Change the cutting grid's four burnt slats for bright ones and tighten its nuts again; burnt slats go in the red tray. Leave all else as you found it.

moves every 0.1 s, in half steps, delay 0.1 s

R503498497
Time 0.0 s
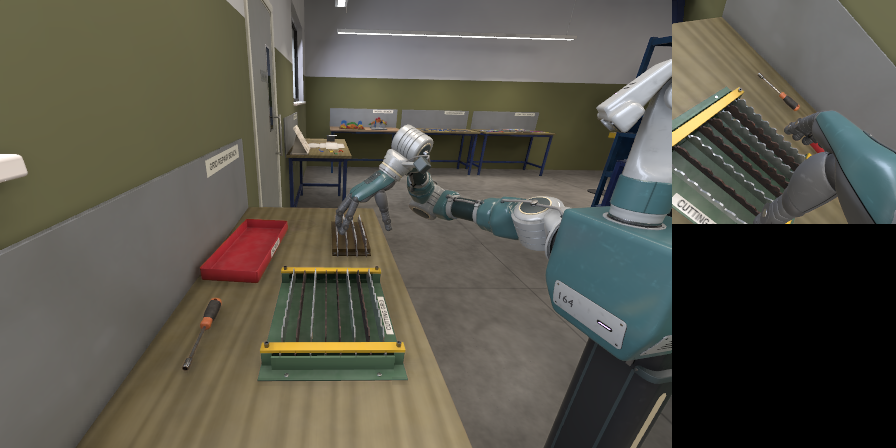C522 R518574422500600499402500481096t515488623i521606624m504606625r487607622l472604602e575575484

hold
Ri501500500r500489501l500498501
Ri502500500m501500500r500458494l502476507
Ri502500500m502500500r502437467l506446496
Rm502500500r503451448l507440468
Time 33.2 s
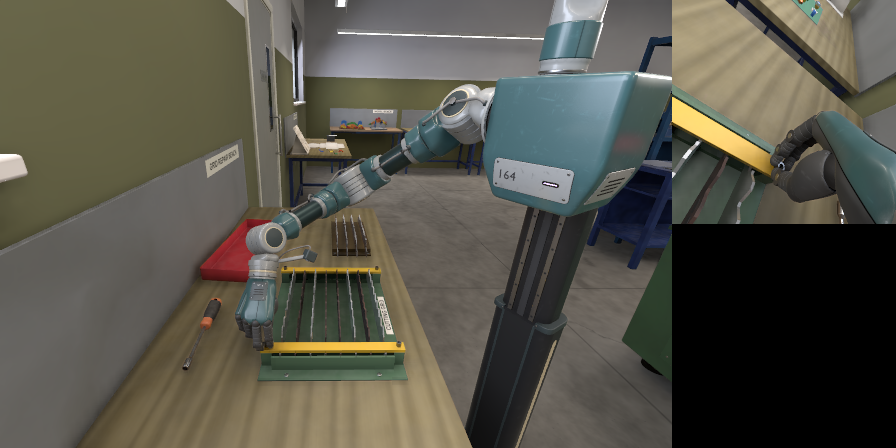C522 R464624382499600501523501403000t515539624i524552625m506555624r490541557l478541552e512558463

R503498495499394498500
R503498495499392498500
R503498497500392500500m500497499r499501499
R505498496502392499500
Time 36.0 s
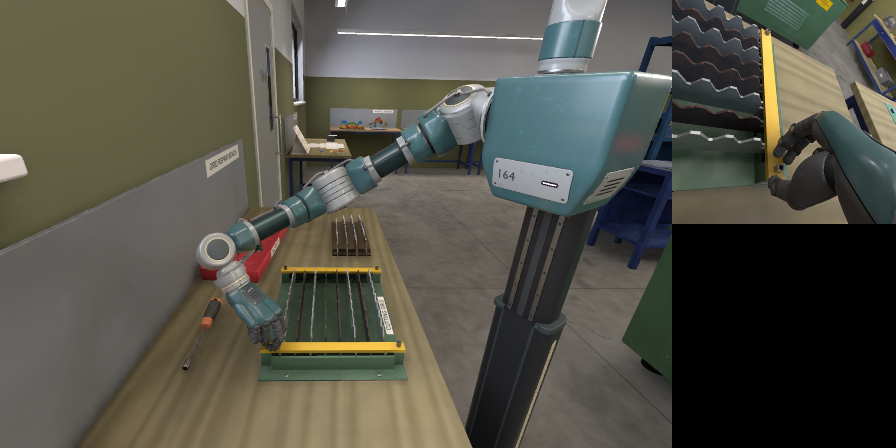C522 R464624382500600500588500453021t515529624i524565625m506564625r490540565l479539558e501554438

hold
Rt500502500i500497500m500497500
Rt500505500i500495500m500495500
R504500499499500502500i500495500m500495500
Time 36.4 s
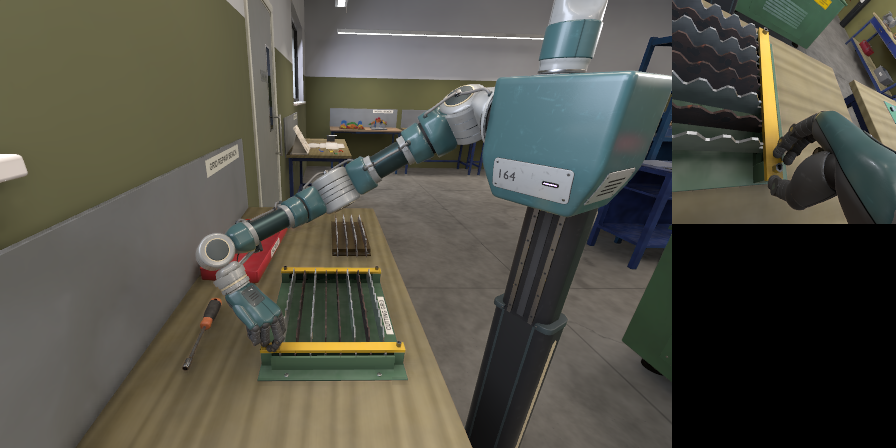C522 R464624382500600500588500453014t515532624i524561625m506561626r490540566l478539560e501554438

Rt500504500i500495500m500495500
R504500499t500504500i500495500m500495500
R504500499500498500500t500504500i500495500m500494500
Rt500504500i500495500m500494500
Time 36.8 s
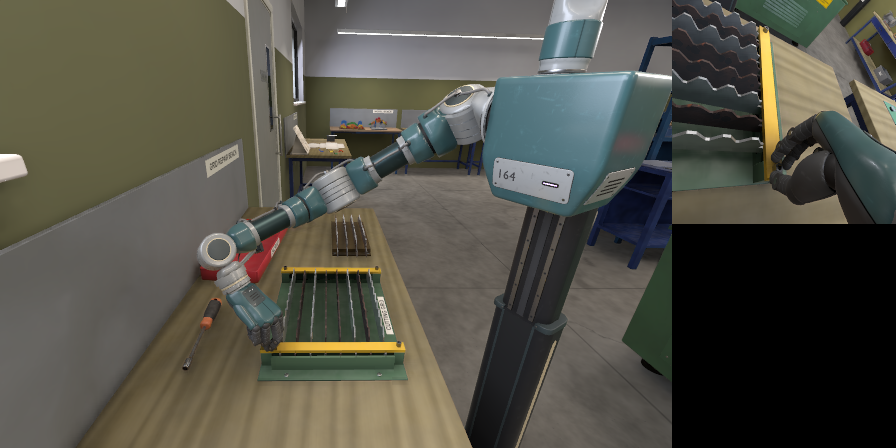C522 R464624381500600500589500454004t515535624i524555626m506554626r490540566l478539560e501554439

R504498499500496500500t500499500i500495500
R504498499500492500500t500505498i499498499m500499498
R502498499500480500500t501511496i498497498m500497497r500500497l501501498
R502498499502466499500t501515495i498496497m500496497
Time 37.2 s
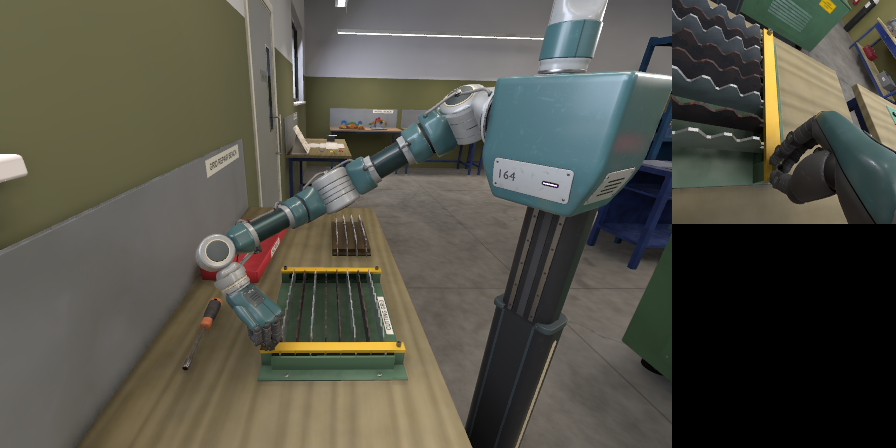C522 R464624382500600500592500461002t515536624i524554625m506552625r490540565l478539559e500554436

R504498499502458499500i499494498r500500497l501501497
R504496499500460500500i499493498m500495498r500500497
R506496498500474500500i498493497l501500498
Rr500500497l500500498
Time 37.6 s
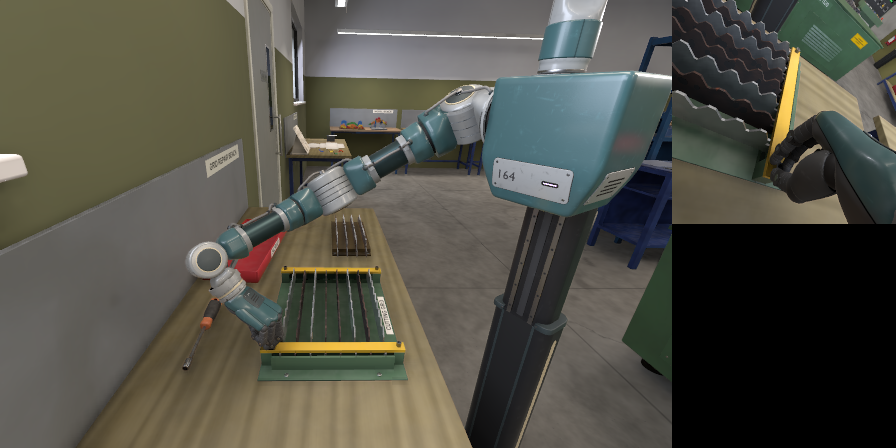C522 R464624381500600500599500486000t516538624i524554625m506552625r490540561l479540556e499552430

R504498501l500500498
Rr500501497l500500498
Rt500509497i499495498m500497498r500500498
Rt500503499i500498499m500499499r500500501l500500501
Rt500499500i500501500m500501500
Rt500499500i500501500m500501500
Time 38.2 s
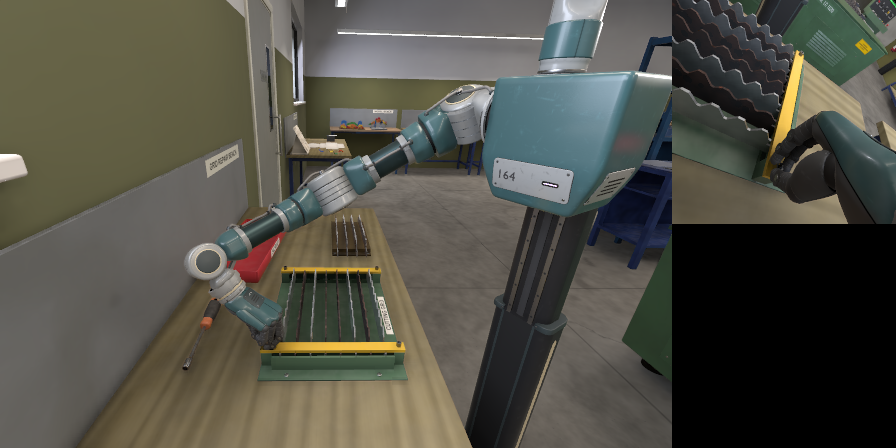C522 R464624381500600500599500486001t516537624i524554625m506552624r490540559l478540554e499552429

Rt500498500i500502500m500502500
Rt500498500i500502500m500503500
R504494499501502502500t500494500i500507500m500508500r500500501l501500501
R504476501t500493500i500508500m500513500r500500502l500500502
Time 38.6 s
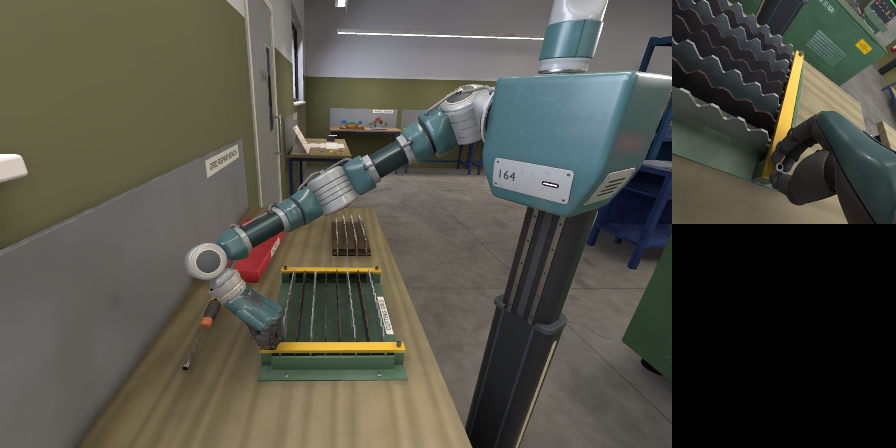C522 R464624381500600500599500486007t516534624i524557625m506555624r490540560l478540555e499552430

R506458500500508500500t499496500r500501503
R521454500500534500500m500504501r500501503l500500502
R537462499498564501500r500500502
R544476501498580501500r500500502l500500502e531516605
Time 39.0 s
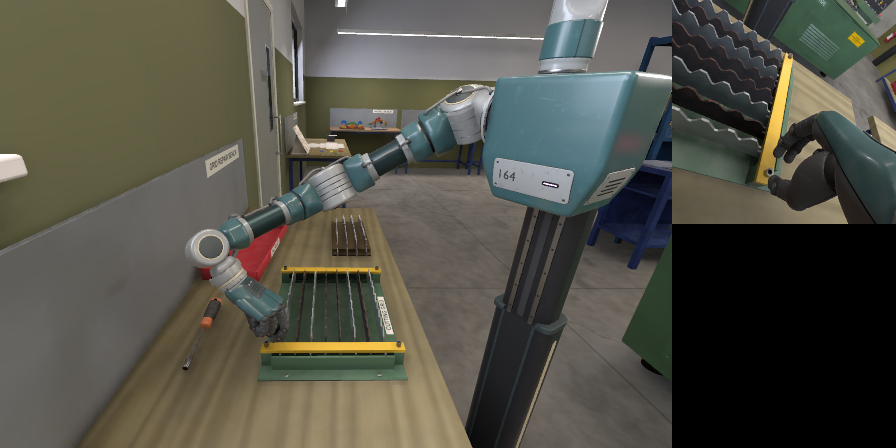C522 R468616381499600500593501462021t515529624i524564625m506565625r490541564l478540557e501553443

R546490501498586501500r500500502
R546498499498588501500r500500502
R546500499498590501500l501499501
R548500498498590501500
